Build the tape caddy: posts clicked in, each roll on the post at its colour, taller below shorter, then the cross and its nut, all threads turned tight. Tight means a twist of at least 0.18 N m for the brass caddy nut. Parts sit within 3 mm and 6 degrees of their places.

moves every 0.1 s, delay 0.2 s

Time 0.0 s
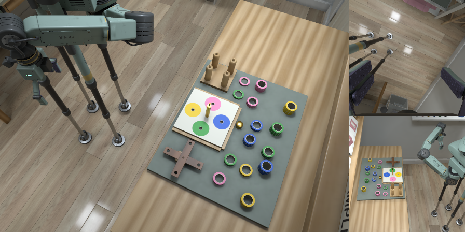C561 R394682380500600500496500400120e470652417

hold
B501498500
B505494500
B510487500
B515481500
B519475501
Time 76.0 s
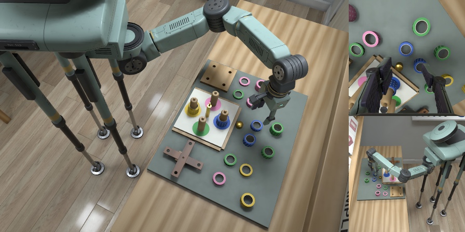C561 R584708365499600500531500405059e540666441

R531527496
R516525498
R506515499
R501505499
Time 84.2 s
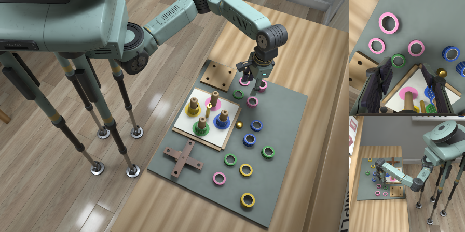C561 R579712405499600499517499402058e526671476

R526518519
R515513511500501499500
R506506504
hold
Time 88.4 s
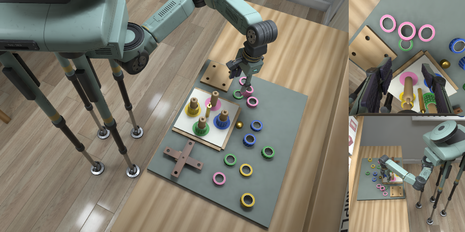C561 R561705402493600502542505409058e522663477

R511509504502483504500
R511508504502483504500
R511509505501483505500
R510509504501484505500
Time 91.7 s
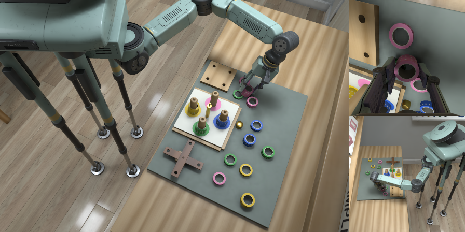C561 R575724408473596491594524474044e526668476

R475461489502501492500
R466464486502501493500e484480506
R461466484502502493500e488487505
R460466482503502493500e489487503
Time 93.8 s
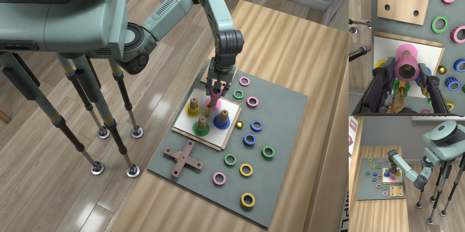C561 R538708392500600500596500471044e520661479

R500529500
R500521500
R500512500
hold
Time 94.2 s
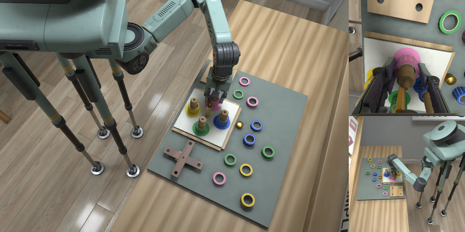C561 R538720392500600500596500471044e521666480

hold
hold
R500499500500500500514
hold
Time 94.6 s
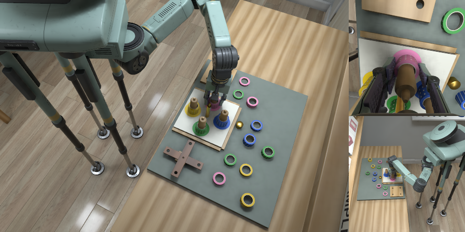C561 R538722392500600500596500471044e521667480

R500500500
hold
hold
hold
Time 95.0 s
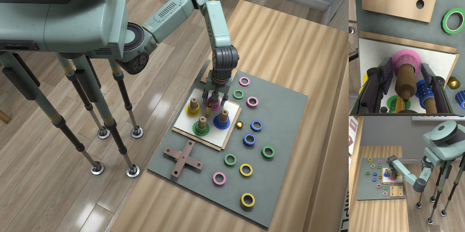C561 R538722392500600500596500471058e521667480

R500492500
R500479500
R500463500
R500451500
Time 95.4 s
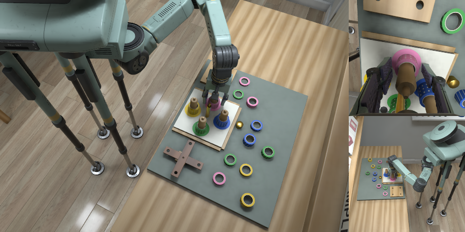C561 R538718392500600500596500471058e521665480

R502449498
R505454494
R512467484
R523482471
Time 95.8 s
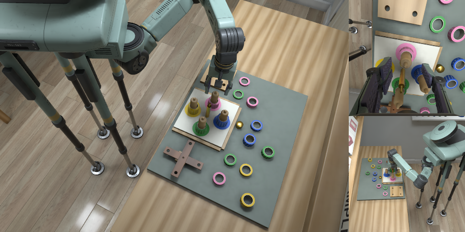C561 R539696390500600500596500471058e519657477

R531495462
R536501457
R536505456
R534507458
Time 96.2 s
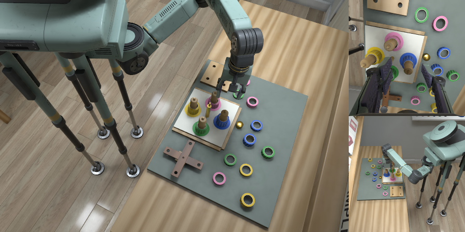C561 R550693376499600500596501471058e527653461

R531516461
R525528470
R521540475
R519546477
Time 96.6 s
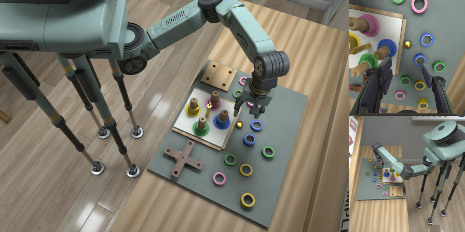C561 R563700361499600501596501471058e535656444

R516546481
R510541488
R505529494
R502514498
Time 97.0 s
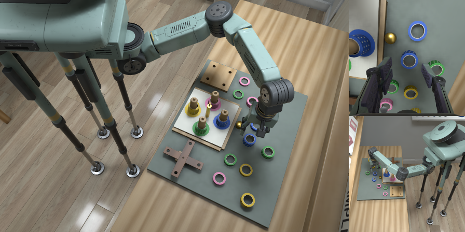C561 R569718353499600500596501471058e540665438

hold
hold
hold
R499510500
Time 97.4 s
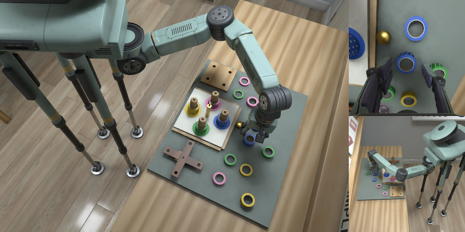C561 R570721353500600500596500471058e541667438

R499520500
R500521500
R500514500
R500507500
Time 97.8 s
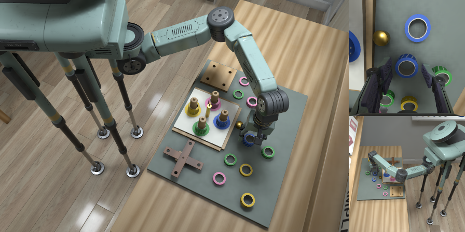C561 R570728352500600500596500471058e541669438

hold
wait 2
R500500500500500500482
hold
hold
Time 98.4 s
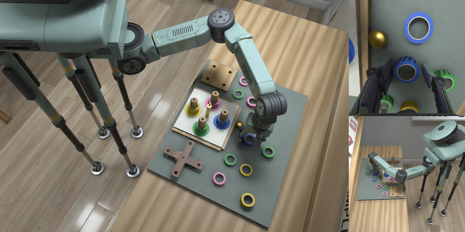C561 R570729353500600500596500471058e542670438

hold
hold
hold
R499493501
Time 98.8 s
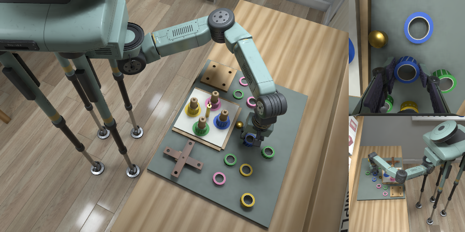C561 R570729353500600500596500471044e542670438

R497482502500498500500
R492470505500495500500
R485462510500490500500
R481456515500486500500
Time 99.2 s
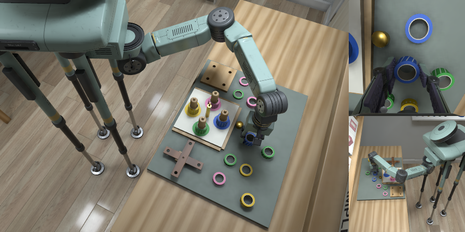C561 R569724353500600500596500473044e540667439

R479455516500485501500e489480514
R478458516501485501500e492489514
R478464517501485501500
R478475517501484501500
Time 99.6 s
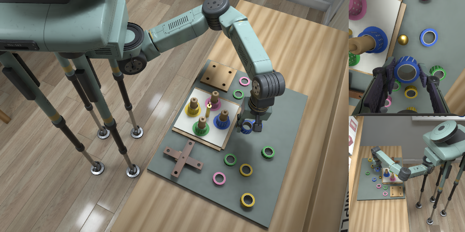C561 R561706359500600499600500493044e536658446

R476486518500483501500e489490518
R476497518500483500500e494503520
R477504518500483501500e496508520
R482511514500487501500e497507516
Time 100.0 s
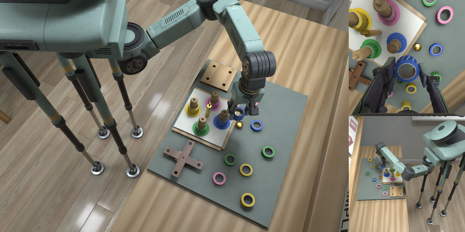C561 R550697367501600500598499519043e531655454

R490517507500493501500
R497517502
R500509500
hold
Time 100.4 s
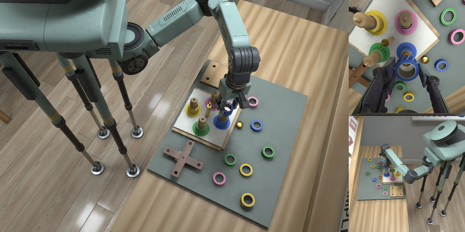C561 R545703371500600500595500531043e531658459

hold
R500500500
R500503500
R500507500
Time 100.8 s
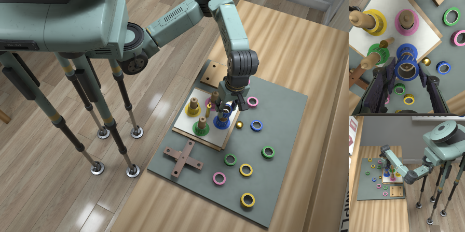C561 R545703371500600500595500531043e531658459

R500513501
R500519501
R500522500
R500518499
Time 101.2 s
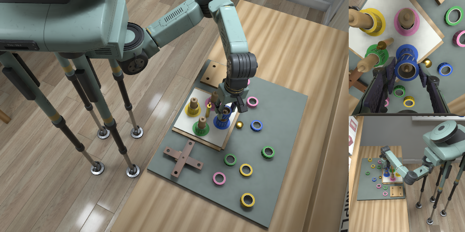C561 R545709371500600500595500531043e532660460

R500512500
hold
R500501500
hold
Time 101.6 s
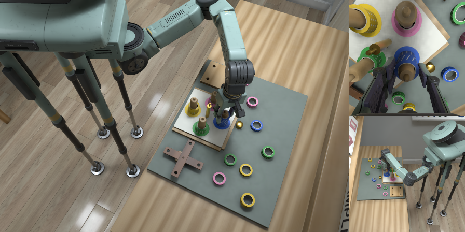C561 R545714371500600500595500531043e532663460

hold
R500501500500500500515
hold
hold
hold
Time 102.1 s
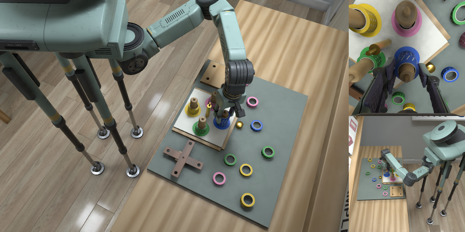C561 R545714371500600500595500531047e532663460

hold
hold
R500492500
R500480500
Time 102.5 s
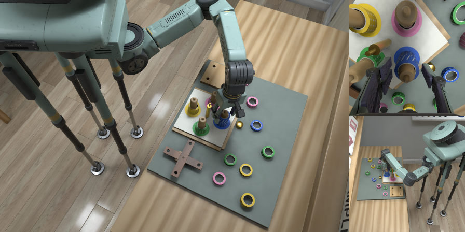C561 R545714371500600500595500531059e532663460

R500467499
R500458498
R501463492
R503480483
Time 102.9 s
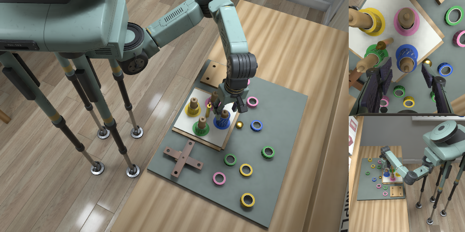C561 R545699370500600499595500531058e531657459

R507498470
R509510457
R510515449
R511517447
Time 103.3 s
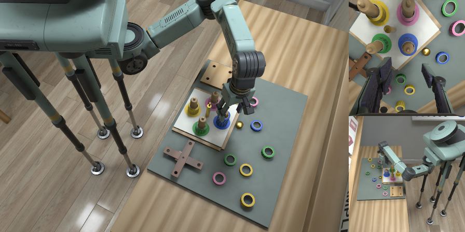C561 R548699356499600500595501531059e534655447

R511517448
R511517448
R511517448
R511518447
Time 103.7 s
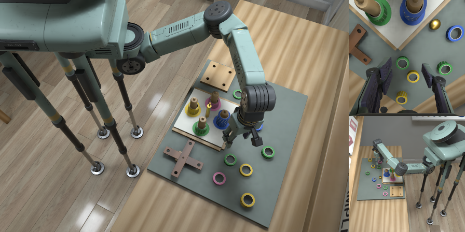C561 R552706334499600500595501531058e538658425

R511518448
R511517448
R511517448
R511518448
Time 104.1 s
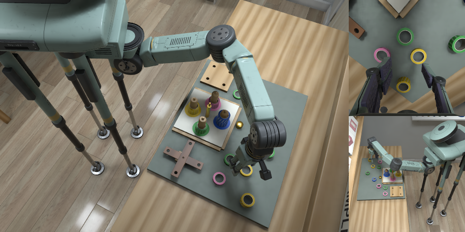C561 R556712315499600500595501531059e537663402

R509519457500500499500
R506519472
R504515487
R503508495
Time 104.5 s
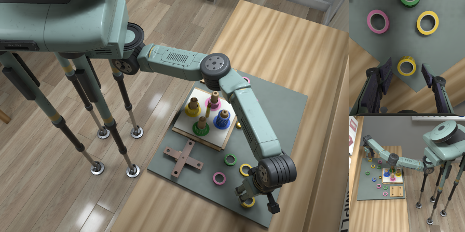C561 R560719298499600501595501531059e531670382

hold
hold
hold
R500510500
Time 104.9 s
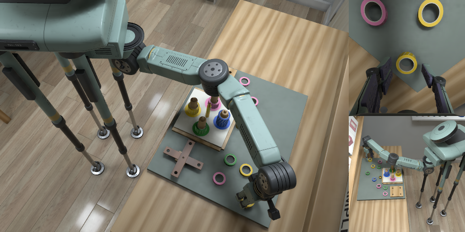C561 R560721297500600500595500531058e531671381

R499519501
R499520501
R500514500
R500508500
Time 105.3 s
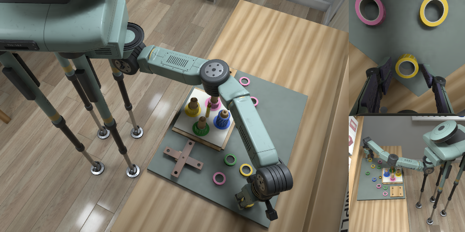C561 R560727297500600500595500531059e532674382

hold
hold
hold
R500499500500500500481
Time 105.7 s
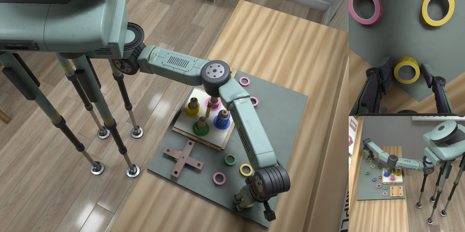C561 R560729297500600500595500531059e533675382

hold
hold
hold
hold
hold
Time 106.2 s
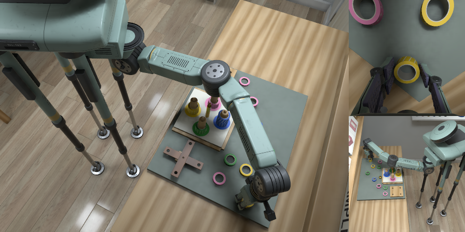C561 R560729297500600500595500531044e533675382

R500499500
R499491503
R496482508
R489478522
R483478535
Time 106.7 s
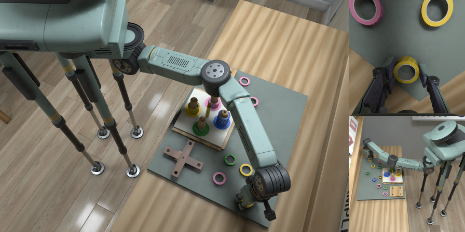C561 R560726298500600500595500531043e533672384

R480478542
R478478545
R477479545
R477479546
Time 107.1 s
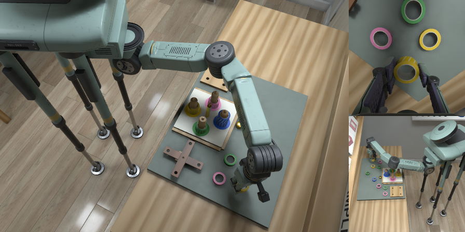C561 R551716315501600499595499531043e538664404

R478479546
R478479547e498489546
R477478546e501501543
R477479546e500504541
